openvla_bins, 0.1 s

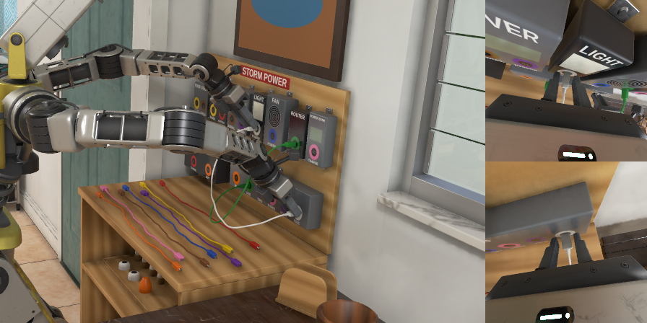R 127 124 1682, 50 68 54, 52 26 -82, 30. L 22 -105 1833, 60 71 37, 51 1 -86, 25. Base. Camera 665, 7 -96 -27

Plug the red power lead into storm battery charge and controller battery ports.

124 124 124 128 128 128 69 123 124 125 128 128 128 57 128 128 128
